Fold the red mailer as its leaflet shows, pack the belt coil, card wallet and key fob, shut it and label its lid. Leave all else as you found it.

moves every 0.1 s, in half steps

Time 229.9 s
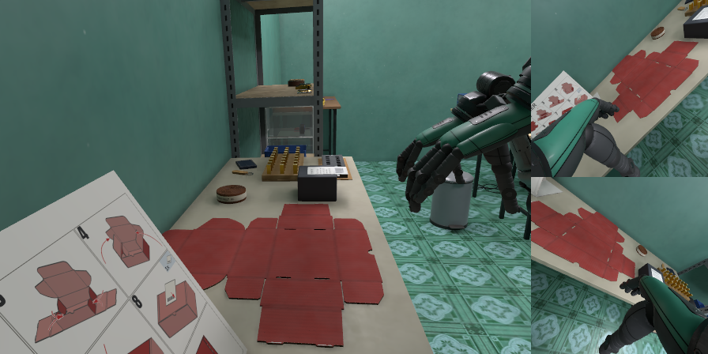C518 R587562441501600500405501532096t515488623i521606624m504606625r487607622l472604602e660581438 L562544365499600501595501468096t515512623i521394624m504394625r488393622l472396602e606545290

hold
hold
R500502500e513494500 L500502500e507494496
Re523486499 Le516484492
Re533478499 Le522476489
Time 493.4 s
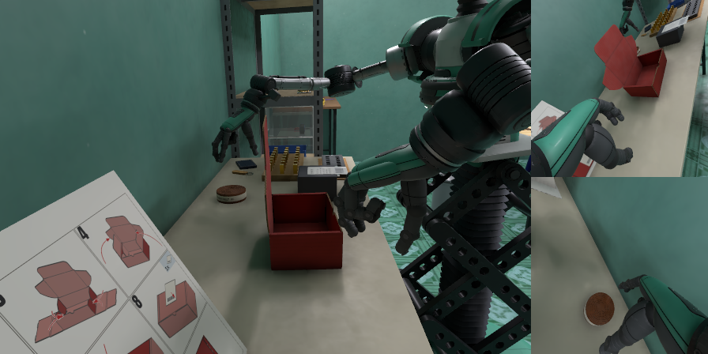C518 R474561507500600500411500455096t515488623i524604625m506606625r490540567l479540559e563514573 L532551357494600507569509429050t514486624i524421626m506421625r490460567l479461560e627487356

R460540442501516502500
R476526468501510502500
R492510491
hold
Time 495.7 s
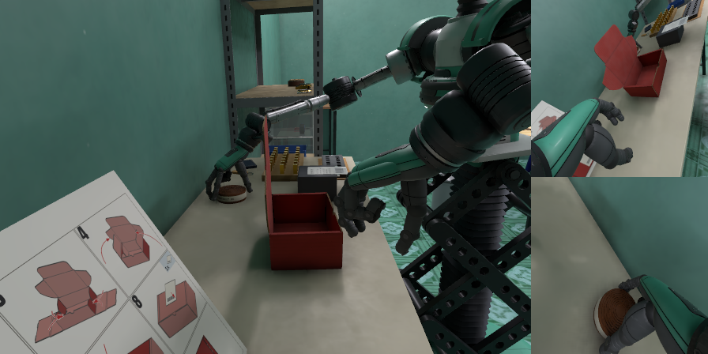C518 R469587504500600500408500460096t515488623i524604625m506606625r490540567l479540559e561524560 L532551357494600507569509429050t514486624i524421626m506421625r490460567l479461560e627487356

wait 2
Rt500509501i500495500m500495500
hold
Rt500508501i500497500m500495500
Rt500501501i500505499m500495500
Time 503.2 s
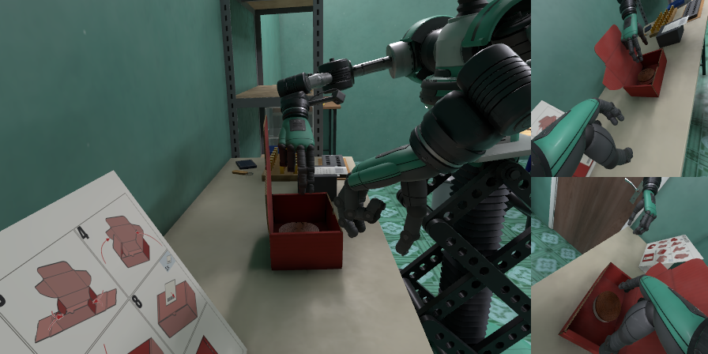C518 R517559444499600500497500400096t515488623i523604625m506606625r490540565l478540558e553509543 L532551357494600507569509429050t514486624i524421626m506421625r490460567l479461560e627487356

R507490575l501499501
R506498545
hold
hold
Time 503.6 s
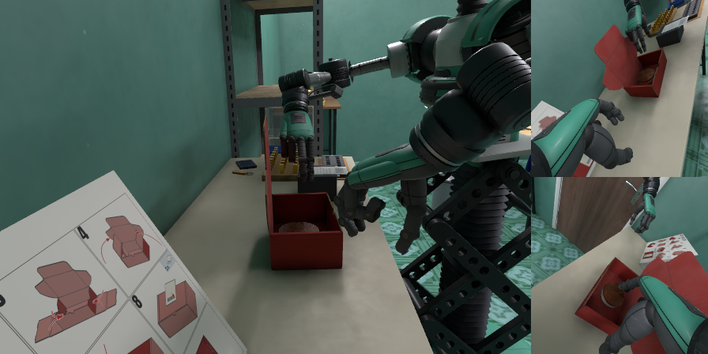C518 R518557454500600500497500400096t515488623i523604625m506606625r490540566l479539559e554509553 L532551357494600507569509429050t514486624i524421626m506421625r490460567l479461560e627487356

hold
hold
hold
R503498539500510500500t500505502i500495501m500495500
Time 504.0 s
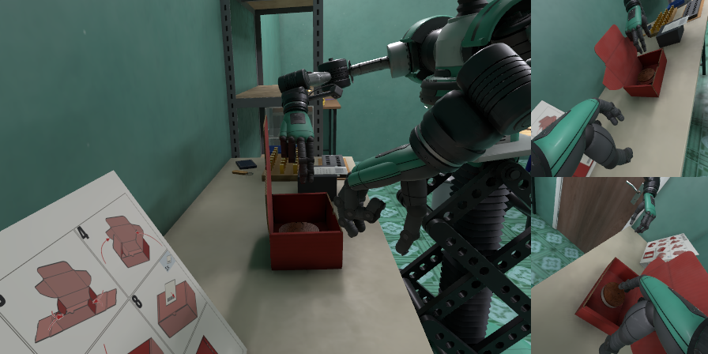C518 R518558454500600500497500400096t515488623i523604625m506606625r490540566l479539559e554509553 L532551357494600507569509429050t514486624i524421626m506421625r490460567l479461560e627487356

R505498576500522500500t500510502i500495501m500490500
R510500600500528500500t500509501i500497500m500495500
R511500608500528500500i501502499m500495500e540488602
R508500610499528498500i501504498m500498500e548484600
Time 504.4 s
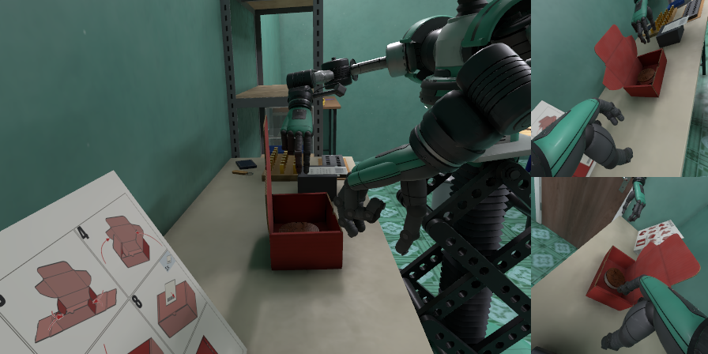C518 R520557474499600500478500402084t515498625i523595627m506598625r490540566l479539559e560507573 L532551357494600507569509429050t514486624i524421626m506421625r490460567l479461560e627487356

R501500608500528497500i501505498
R491500609502528499500t500507501i500505499m500497500r500500499
R479500607502528499500t500499500i500507498m500499500r500499500
R467498605502528499500t500498500i500503498r500500501
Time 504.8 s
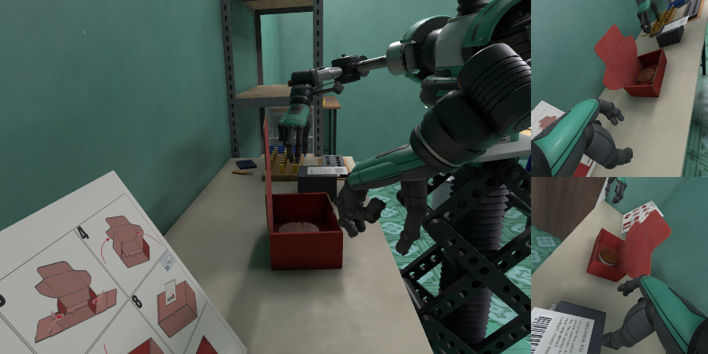C518 R519557497500600500458500409081t515501625i523598627m506595625r490540566l479539559e573505590 L532551357494600507569509429050t514486624i524421626m506421625r490460567l479461560e627487356

R460500603502526499500i500501499m500501500
R456500601500526500500t500499500i500501499e540488537
R455500599500526500500i500503498e535486531
R452500599500526500500i501504498
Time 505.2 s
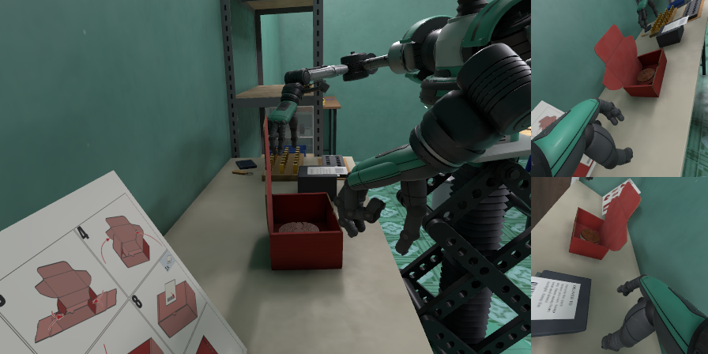C518 R510557519500600500441500419083t515497625i523595627m506596625r490540567l479539559e582503599 L532551357494600507569509429050t514486624i524421626m506421625r490460567l479461560e627487356

R452500599500524500500t500503500i501507498m500498500r500500499
R453500601501524502500t501514501i500502500m500493500r500500497l500501498
R453500601503526500500t501525500i499495501m500488499l500500497
R453500601502526499500t500495500i500505499m500503500r500500501l500500501
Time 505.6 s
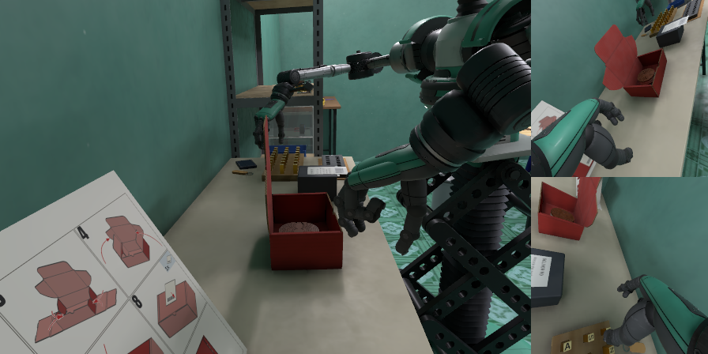C518 R500558541500600500427500432066t516511625i523596627m506589625r490540564l479539558e588503602 L532551357494600507569509429050t514486624i524421626m506421625r490460567l479461560e627487356

R453498598500526500500i501503498r500500502
R453500598500526500500i501504498e505492503
R453502601501524502500i500499499
R453508598501524502500t500502500m500498500
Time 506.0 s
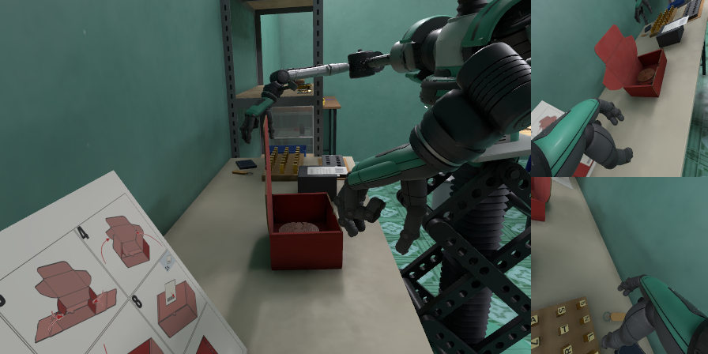C518 R490558563500600500415500447084t515498625i524598626m506596625r490540566l479539560e589502603 L532551357494600507569509429050t514486624i524421626m506421625r490460567l479461560e627487356

R457522592501524502500t500514501i499495502m500492500r500500497l500500498
R459532585500522500500t501523500i499490502m500488499l501500497
R462540580500520500500t500495499i500499500m500503500r500500501l501500500
R464542573501520502500i501503498m500508500r500500502l500500502
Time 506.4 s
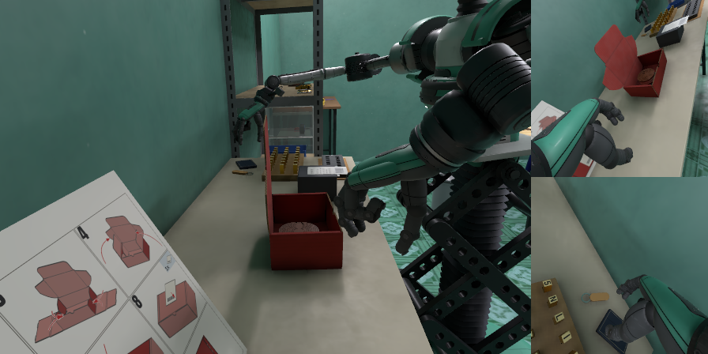C518 R481564582501600499408500462061t515513626i523591627m506588625r490540564l479539558e585505600 L532551357494600507569509429050t514486624i524421626m506421625r490460567l479461560e627487356

R470538564503518500500l500500502
R482524538
R493508511501502502500
hold
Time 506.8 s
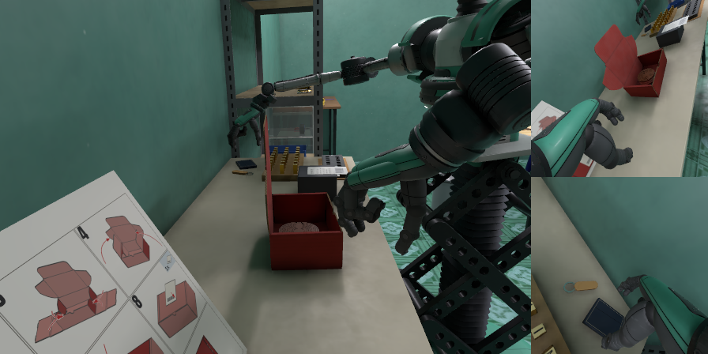C518 R477570591501600500405501469083t515497625i524596625m506596625r490540566l479539560e582507597 L531551357494600507569509429050t514486624i524421626m506421625r490460567l479461560e627487356

R502498499
R501504502500502500500
R495528509500506500500e492504494
R493556516500508500500e486514486
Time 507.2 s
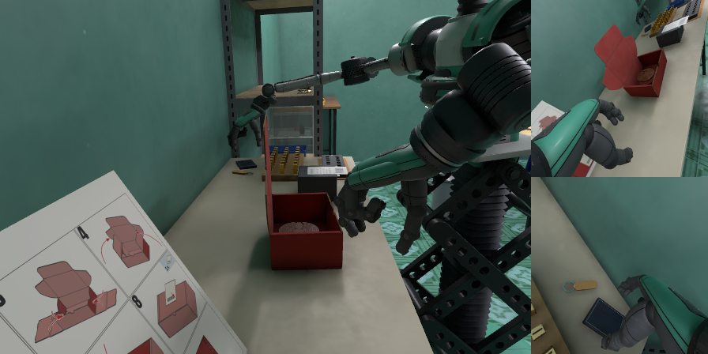C518 R477572592500600500404500471084t515497625i524596625m506596625r490540566l479539560e581508597 L532551357494600507569509429050t514486624i524421626m506421625r490460567l479461560e627487356

R493570514500508500500
R496572508
R498556504501502502500
R501540502
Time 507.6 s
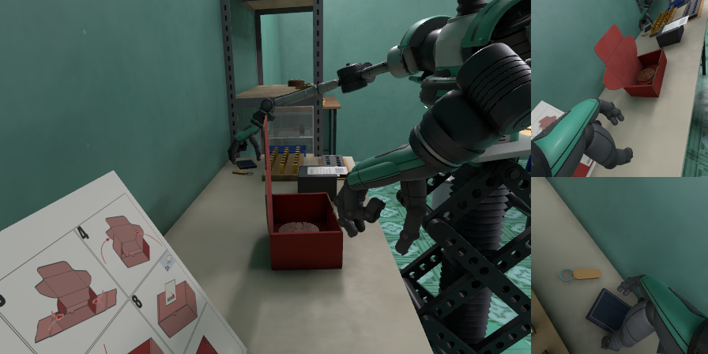C518 R476585594501600500403501475084t515497625i524596625m506596625r490540566l479539560e578514593 L532551357494600507569509429050t514486624i524421626m506421625r490460567l479461560e627487356

R500520500
hold
hold
Rm500501500
Rt500502500i500496500m500497500
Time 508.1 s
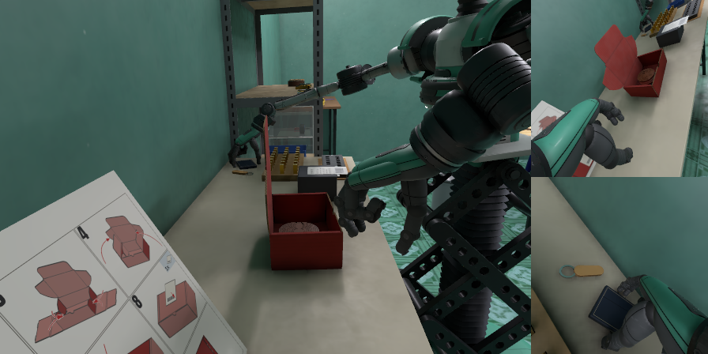C518 R476589594500600500403500475083t515497625i524596625m506596625r490540566l479539560e578515592 L532551357494600507569509429050t514486624i524421626m506421625r490460567l479461560e627487356

Rt500504500i500494500m500495500
Rt500504500i500494500
Rt500504500i500494500m500495500
Rt500504500i500494500m500495500
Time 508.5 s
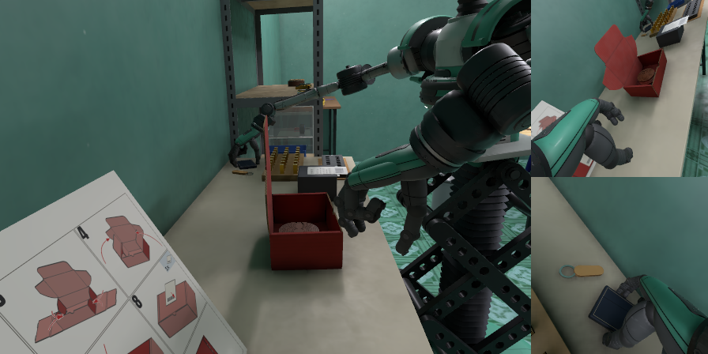C518 R476589594500600500403500475072t515502625i524588625m506591625r490540566l479539560e578515592 L532551357494600507569509429050t514486624i524421626m506421625r490460567l479461560e627487356

Rt500504500i500494500m500495500
Rt500504499i500494500m500495500
Rt500499499i500499500m500495500
Rt500499500m500495500
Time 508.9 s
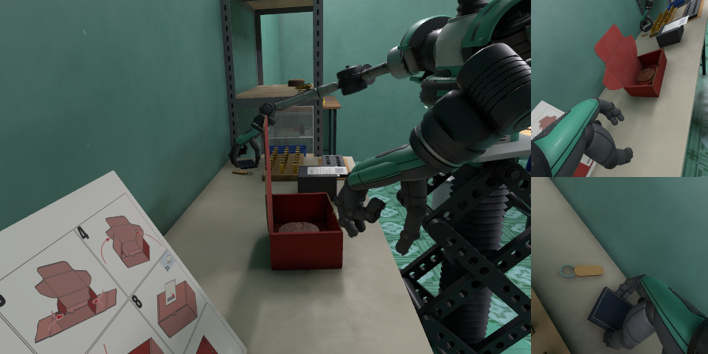C518 R476589594500600500403500475067t515503624i524585625m506586625r490540566l479539560e578515592 L532551357494600507569509429050t514486624i524421626m506421625r490460567l479461560e627487356

Rm500495500
Rm500495500
Rt500503500m500500501
Rt500509500i500497500m500499500r500500499l500500499
Rt500515500i499494500m500496499r500500497l500500497
R500496500t500516500i499492500m500493499l501500497
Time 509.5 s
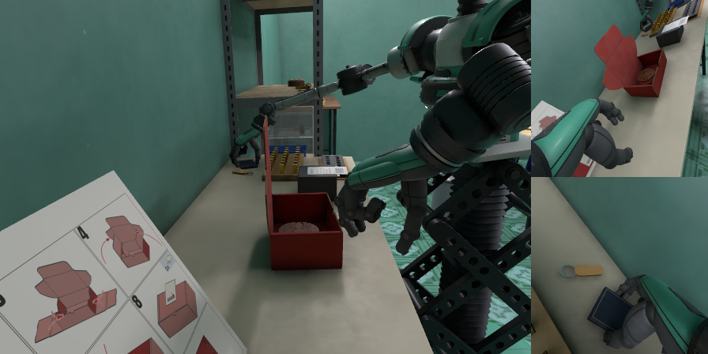C518 R476589594500600500403500475063t515505624i524584625m506584625r490540565l479539559e578515592 L532551357494600507569509429050t514486624i524421626m506421625r490460567l479461560e627487356

R502474496r500500497
R504448489500498500500t501515500i500491500m500491499r500500497l501501497
R514424473500492500500
R523410455500488500500t501515499r500500497l500500498
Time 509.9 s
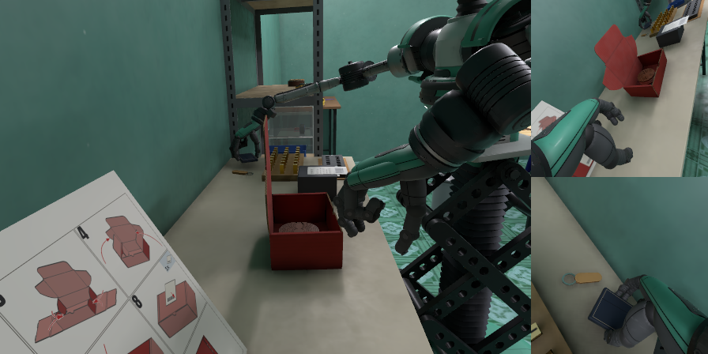C518 R477582592500600501404500474060t515507625i524582626m506582625r490540561l479540555e581510596 L531551357494600507569509429050t514486624i524421626m506421625r490460567l479461560e627487356

R528408443499486498500i499493499r500500497l500500498e528456531
R530412436499484498500
R534428425499480498500
R540448413499476498500r500501498l500501498
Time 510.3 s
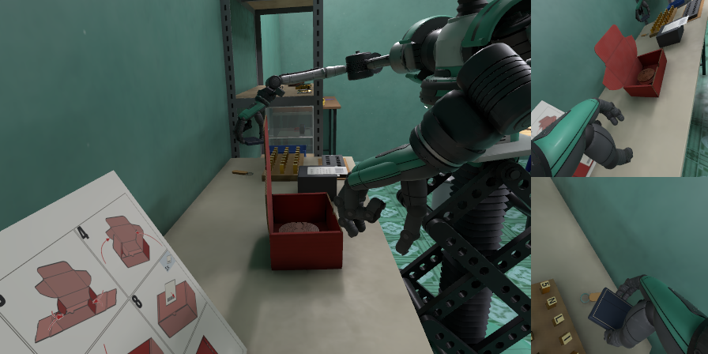C518 R483561578500600501408500461060t515507624i524582625m506582625r490540558l479540553e587503602 L532551357494600507569509429050t514486624i524421626m506421625r490460567l479461560e627487356

R544470405499474498500
R545488401499474498500
R547498399499474498500r499501499l500501499
R548500398500472500500e496494498
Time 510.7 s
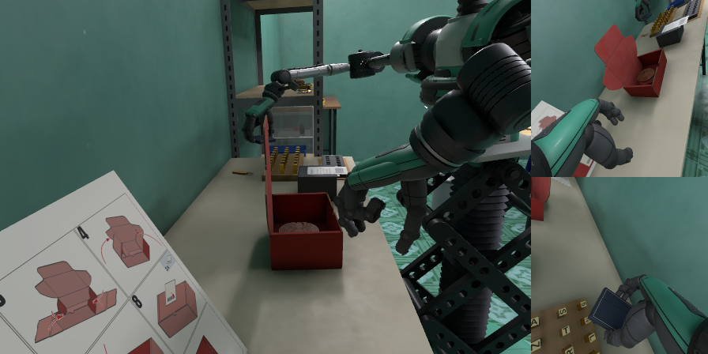C518 R493557557500600501417501444060t515507624i524582625m506582625r490541557l478541551e589502603 L532551357494600507569509429050t514486624i524421626m506421625r490460567l479461560e627487356

R548500398500472500500e491496495
R547498399497474500500r500502499
R547500399497474500500
R547498399499474498500
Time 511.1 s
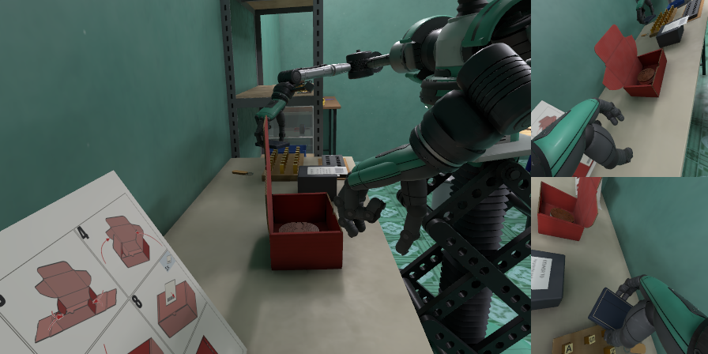C518 R503557534500600500430500429060t515507624i524582625m506582625r490543556l478542551e587502602 L532551357494600507569509429050t514486624i524421626m506421625r490460567l479461560e627487356

R548500401500474500500
R547500399500472500500e468502477
R547500399499472498500
R547498399499474498500
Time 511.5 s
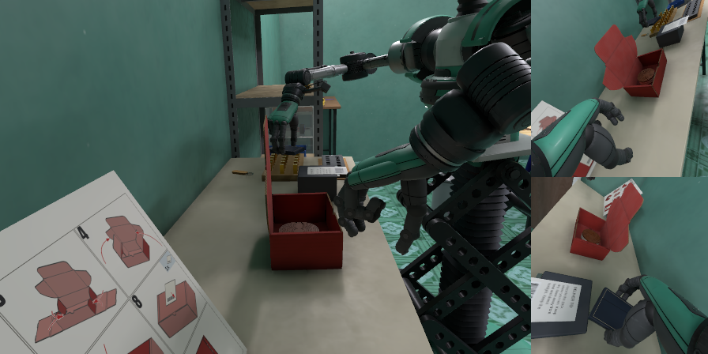C518 R513557512500600500446500416060t515507624i524582625m506582625r490543556l478542551e579503596 L532551357494600507569509429050t514486624i524421626m506421625r490460567l479461560e627486356

R543500398500474500500
R536498396500472500500
R525496394500472500500e444504438
R514496391500472500500e442502426
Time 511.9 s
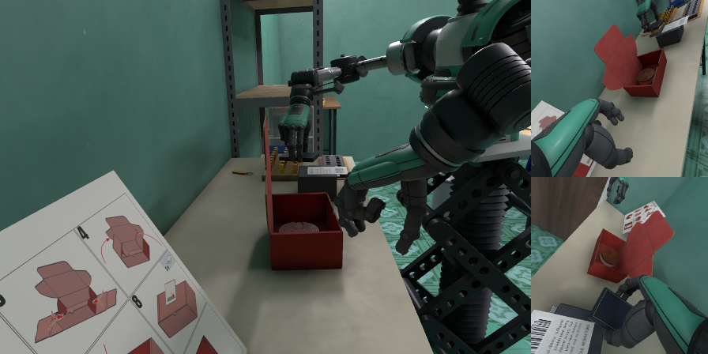C518 R520557490500600501464501407060t515507624i524582625m506582625r490543556l478542551e569506585 L532551357494600507569509429050t514486624i524421626m506421625r490460567l479461560e627487356

R501496391498470501500e445506413
R492496390497470500500e450508404
R489496392500472500500
R488496394500474500500
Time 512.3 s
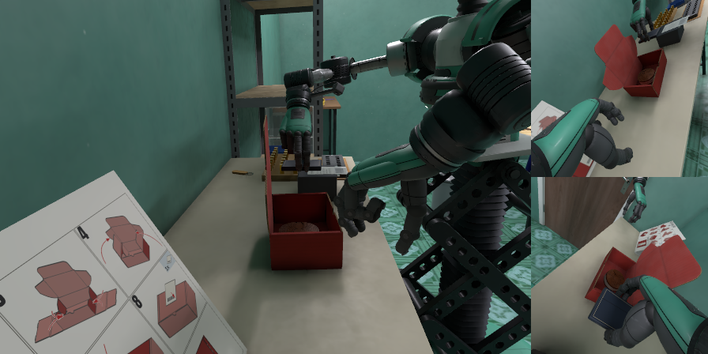C518 R519557466500600501485501401060t515507624i524582625m506582625r490543556l478542551e557507565 L532551357494600507569509429050t514486624i524421626m506421625r490460567l479461560e627486356

R488500396498480501500
R487506402498488501500
R486508408498494501500e491500404
R485510412e496496407
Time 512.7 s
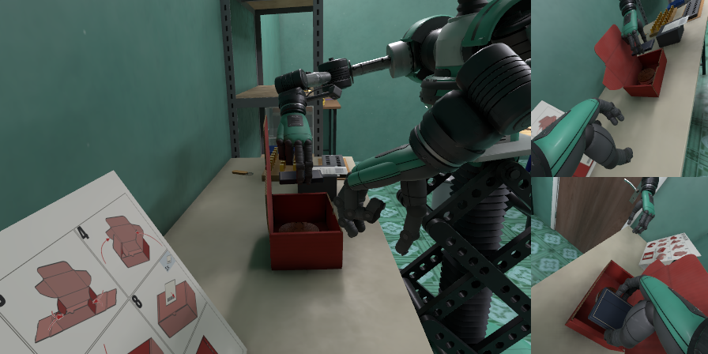C518 R516558444501600501497501400060t515507624i524582625m506582625r490543556l478542551e553508542 L532551357494600507569509429050t514486624i524421626m506421625r490460567l479461560e627486356

R484510417
R487510428
R490506456
hold
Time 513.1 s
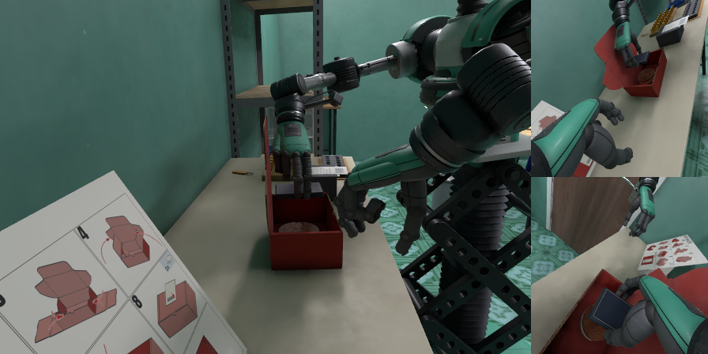C518 R513560429501600501497501400060t515507624i524582625m506582625r490543556l478542551e554508525 L532551356494600507569509429050t514486624i524421626m506421625r490460567l479461560e627487356

hold
hold
hold
hold
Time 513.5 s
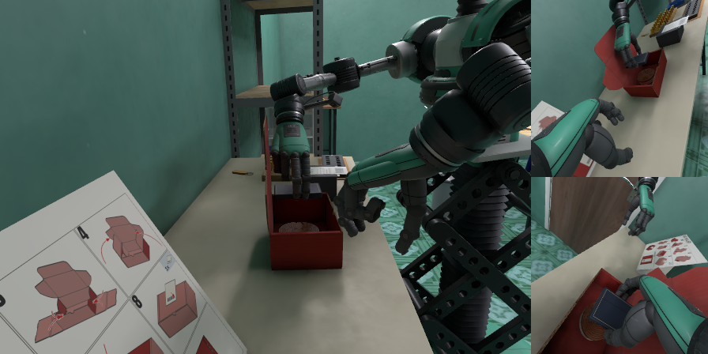C518 R513560429500600500496500400060t515507624i524582625m506582625r490543556l478542551e554508525 L532551357494600507569509429050t514486624i524421626m506421625r490460567l479461560e627487356

R502530499
R502562499
R501576502
R498572501
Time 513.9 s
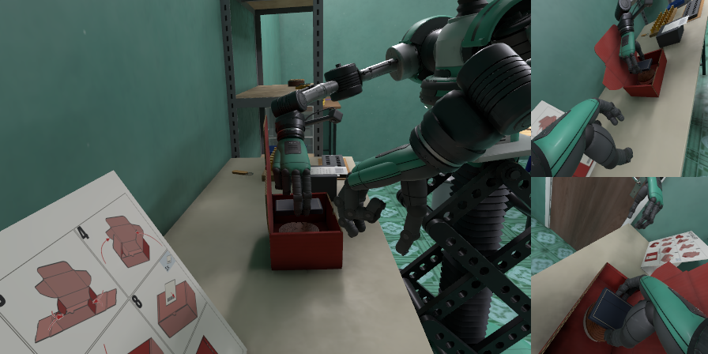C518 R513571429500600500496500400060t515507624i524582625m506582625r490543556l478542551e556514524 L532551357494600507569509429050t514486624i524421626m506421625r490460567l479461560e627487356

R500558500
R502538499
R500516500
hold
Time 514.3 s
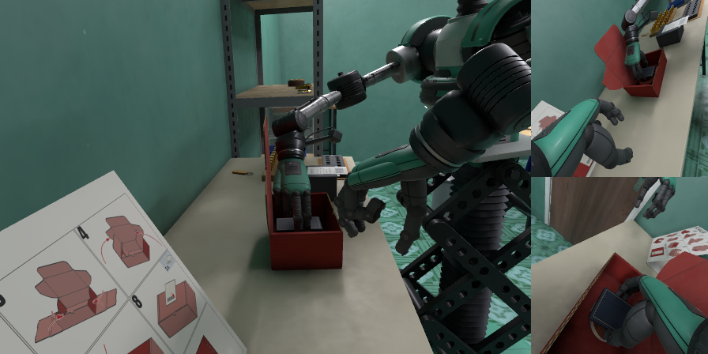C518 R513580429500600500496500400060t515507624i524582625m506582625r490543556l478542551e558518521 L532551357494600507569509429050t514486624i524421626m506421625r490460567l479461560e627487356

R501500502
hold
Rt500511500i500495500m500495499
R500496500t500504500i500498500m500498500
